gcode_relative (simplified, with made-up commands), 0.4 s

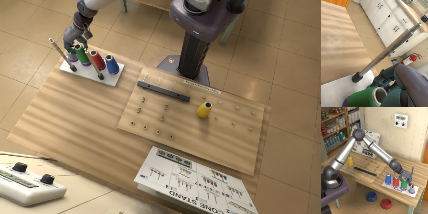R 584 -290 120, 1 0 -100, 84 -54 0, 38, tips 15 20 124, 21 73 126, 5 73 126, -13 66 121, -28 69 109. Base. Camera 764 361 871, -27 -20 -94, -65 76 2

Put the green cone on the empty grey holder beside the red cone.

G91 G1 X0.6 Y0.4 Z-7.1 A0.3 B-0.5 C-0.5 S37.2
M100 (thumb) -1.3 -14.2 2.7
M100 (index) 0.6 9.5 1.4
M100 (middle) -0.4 6.7 1.5
M100 (ring) 0.0 1.1 0.0
M100 (little) -0.1 1.1 0.0
